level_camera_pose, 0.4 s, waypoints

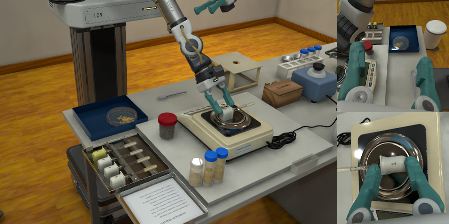R 177 525 884, 51 75 -42, -75 14 -65, 33. L 127 322 1135, -76 38 -53, -43 30 85, 72. Camera 657, 2 53 85, 100 -3 0
R544631471551575458425514435033 L532580534424538447457530585072

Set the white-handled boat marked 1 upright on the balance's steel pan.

R544632471551575458425514435049 L532580534424538447457531585072
